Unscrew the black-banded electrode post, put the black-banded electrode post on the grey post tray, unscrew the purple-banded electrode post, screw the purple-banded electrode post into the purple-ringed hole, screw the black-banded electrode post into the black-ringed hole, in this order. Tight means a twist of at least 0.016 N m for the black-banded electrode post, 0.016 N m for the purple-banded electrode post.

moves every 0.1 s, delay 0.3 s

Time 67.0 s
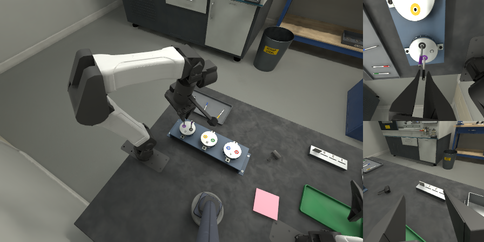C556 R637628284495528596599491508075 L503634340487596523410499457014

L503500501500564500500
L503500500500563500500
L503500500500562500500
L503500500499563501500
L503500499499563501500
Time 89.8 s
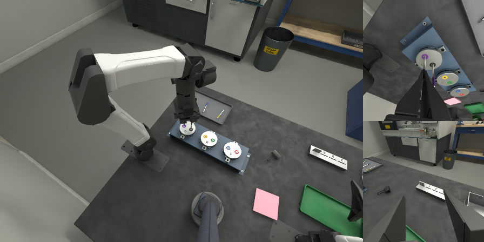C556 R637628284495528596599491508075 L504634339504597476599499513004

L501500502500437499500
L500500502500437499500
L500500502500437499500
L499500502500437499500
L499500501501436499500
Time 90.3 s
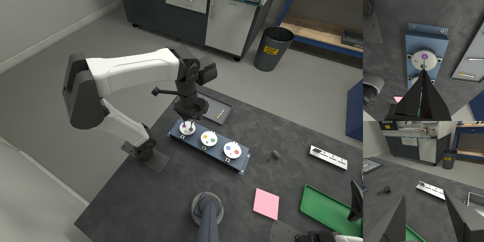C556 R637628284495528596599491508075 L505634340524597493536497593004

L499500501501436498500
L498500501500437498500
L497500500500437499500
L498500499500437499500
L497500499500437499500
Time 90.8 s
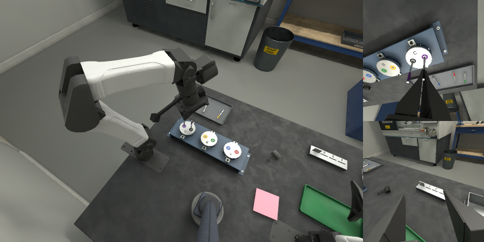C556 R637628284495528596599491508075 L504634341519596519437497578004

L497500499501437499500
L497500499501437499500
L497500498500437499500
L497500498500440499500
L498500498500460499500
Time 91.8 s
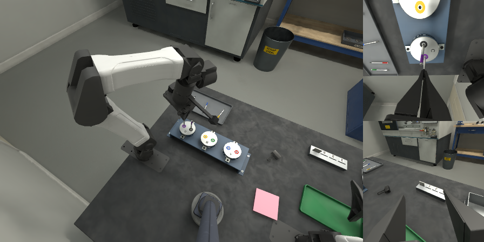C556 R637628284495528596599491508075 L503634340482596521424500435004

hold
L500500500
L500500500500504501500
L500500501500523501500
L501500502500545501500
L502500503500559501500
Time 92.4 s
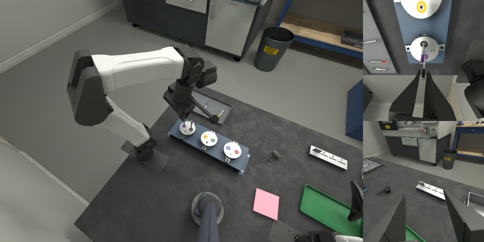C556 R637628284495528596599491508075 L503634340482596521424500435014

L502500503500563501500
L503500502500564501500
L503500501499563501500
L503500501499563501500
L503500500500563501500
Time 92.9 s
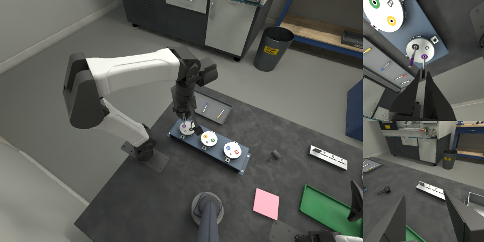C556 R637628284495528596599491508075 L503634341500596528400498507014

L503500499500564500500
L503500499499564501500
L503500498499563501500
L502500498499563501500
L501500497499564500500
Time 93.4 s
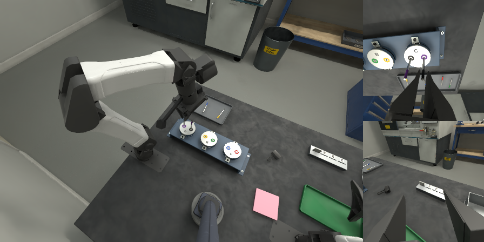C556 R637628284495528596599491508075 L504634341523597511467497594014

L501500497499564500500
L500499497499563501500
L500499497499564501500
L499500497499564501500
L499500497499559501496
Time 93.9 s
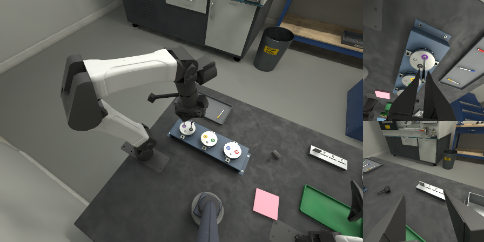C556 R637628284495528596599491508075 L505634340520597486564498577014

L499500498499540501500
L499500500500519500497
hold
L500500500500501500497
hold
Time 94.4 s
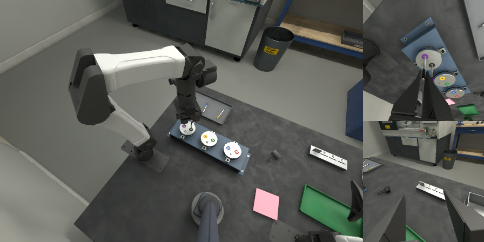C556 R637628284495528596599491508075 L504634339503597475599500512005

L500500501501496500500
L501500502501476499504
L502500502501454499500
L502500502501441499500
L501500503501437499500
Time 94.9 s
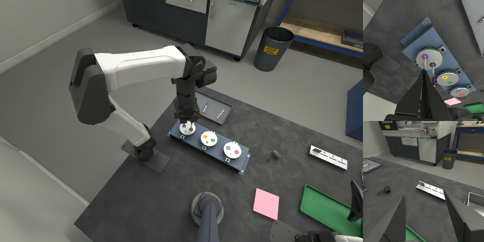C556 R637628284495528596599491508075 L504634339506597476598499520004

L501500503500436499500
L500500502500437499500
L500500502500437499500
L499500502501437499500
L499500501501437499500
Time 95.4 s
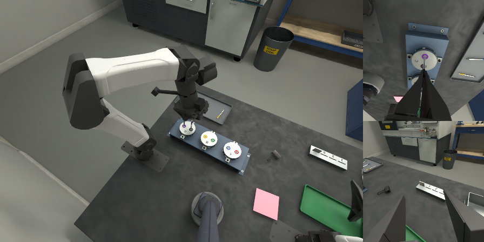C556 R637628284495528596599491508075 L505634340523597491545498589004

L498500501500436498500
L498500501500437498500
L497500500500437499500
L497500500500436499500
L497500499500436499500
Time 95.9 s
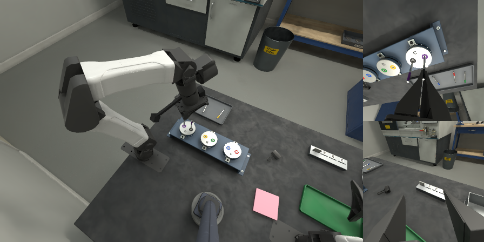C556 R637628284495528596599491508075 L504633341521596517446497584004

L497500499501437499500
L497500498501436499500
L497500498500437499500
L497500497500441499500
L498500498500460500500
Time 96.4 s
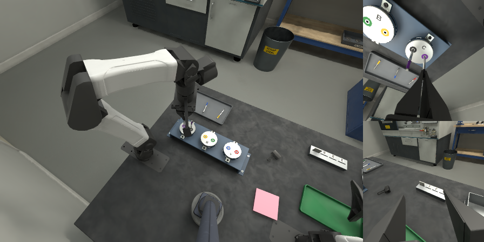C556 R637628284495528596599491508075 L503633341497596528400499495004

L499500499500481500500
hold
hold
L499500499500499501510
hold
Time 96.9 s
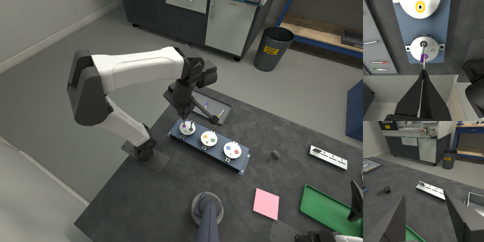C556 R637628284495528596599491508075 L503633340482596521424500435004

hold
L500500500500500500500
L500500501500513500500
L501500502500535500500
L502500503500553501500
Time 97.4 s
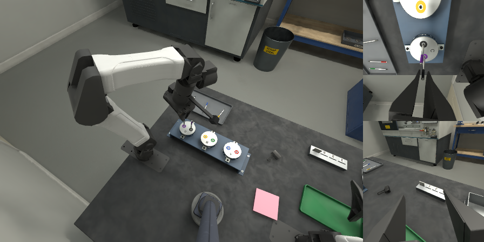C556 R637628284495528596599491508075 L502634340481596521424500434014

L502500503500561501500
L502500502500563501500
L503500502499563501500
L503500501499563501500
L503500501500563501500
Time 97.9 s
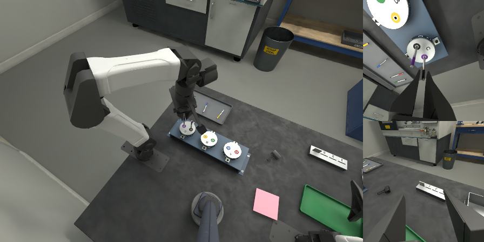C556 R637628284495528596599491508075 L503634341500596528400498507014

L503500500500563501500
L503500499499563501500
L503500498499564501500
L503499498499564500500
L502499498499563500500
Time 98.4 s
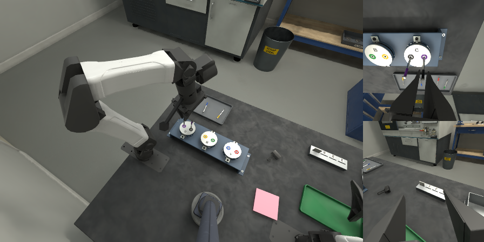C556 R637628284495528596599491508075 L504633341521597514455497589014

L501500497499563501500
L500500497499564501500
L500500497499563501500
L500500497499564501500
L499500497499563501500
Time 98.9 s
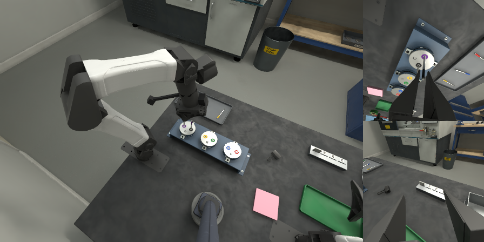C556 R637628284495528596599491508075 L505633340523597491547498588014

L498500498499551500496
L499500499499529500500
L500500500500511500497
L500499500501502500497
hold
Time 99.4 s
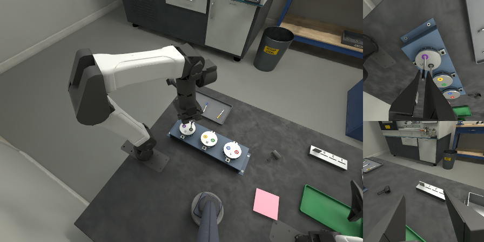C556 R637628284495528596599491508075 L504634339504597476599499514010

L500500501500500500497
L500500501
hold
L501500501501487500504
L502500501501465499500
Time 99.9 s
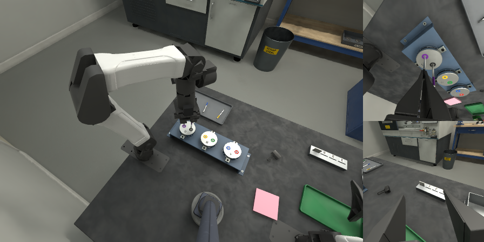C556 R637628284495528596599491508075 L504634339503597475600499510004

L502500502501446499500
L502500503501438499500
L501499503501437499500
L501499502501437499500
L500500502500436499500
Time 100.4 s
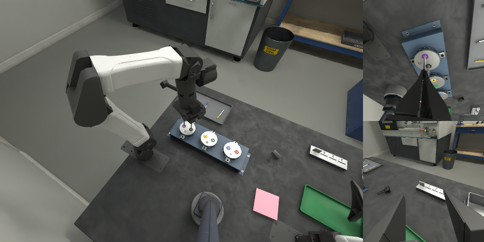C556 R637628284495528596599491508075 L505633340519597484571498571004

L500500502500437498500
L500500501500436498500
L499500501500436498500
L498500501500436498500
L498500500500437499500
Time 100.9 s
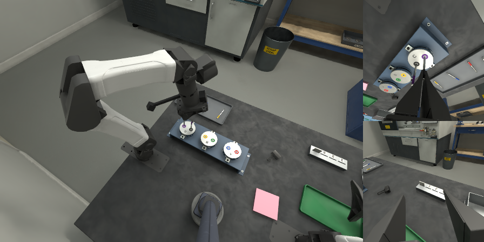C556 R637628284495528596599491508075 L505633341524597510474497597004

L498500500500437499500
L497500499500437499500
L497500499501437499500
L497500499501436499500
L497500498500436499500
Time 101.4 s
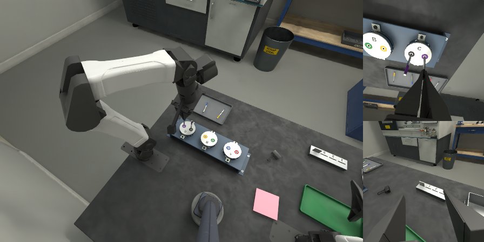C556 R637628284495528596599491508075 L504633341508596526407498537004

L497500498500436499500
L498500498500449499500
L498500498500472500500
L499500499
hold
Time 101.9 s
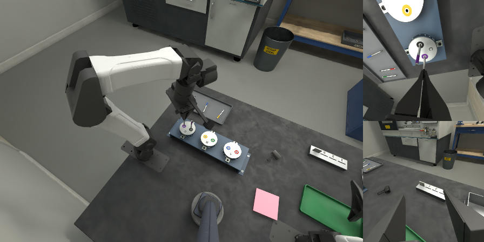C556 R637628284495528596599491508075 L503633340484596522419500442004

hold
L499500500500499500510
hold
hold
hold
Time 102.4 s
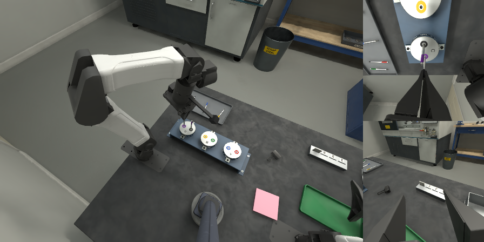C556 R637628284495528596599491508075 L503633340482596521424500435014

L500500500500512501500
L501500501500535501500
L501500502500553501500
L502500503500562501500
L502500502500563501500
L503500502499563501500
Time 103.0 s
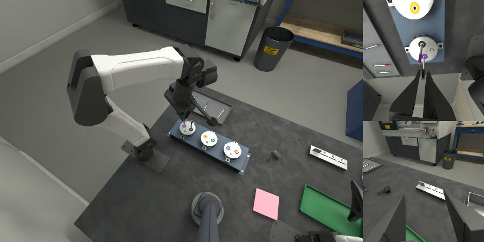C556 R637628284495528596599491508075 L503633340490596526406499467014

L503500501499563501500
L504500500500564501500
L503500499500563500500
L503500499499564501500
L503500498499564501500
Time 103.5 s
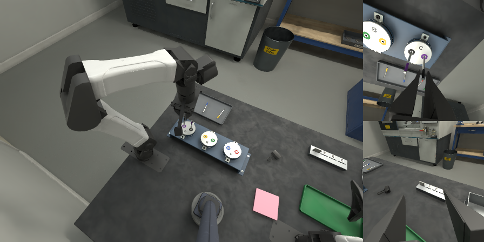C556 R637628284495528596599491508075 L504633341513596524417497556014

L503500499499563501500
L502499498499563500500
L501499497499564500500
L500500497499563501500
L500500497499563501500
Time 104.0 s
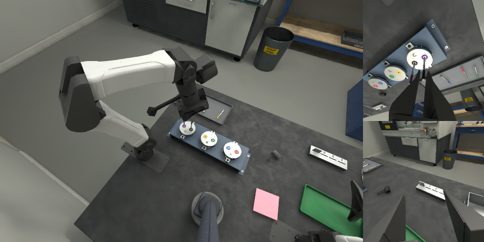C556 R637628284495528596599491508075 L505633341525597498517497598014

L499500497499563501500
L498500497499563501500
L498500497499552501496
L499500499500529500500
L500499500500511500497
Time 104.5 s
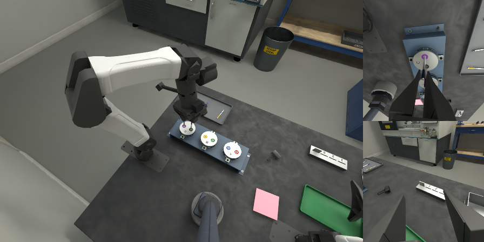C556 R637628284495528596599491508075 L505633340512597479590499544014

hold
L500500501500500500497
hold
L501500501501488500500
L501500501501465499504
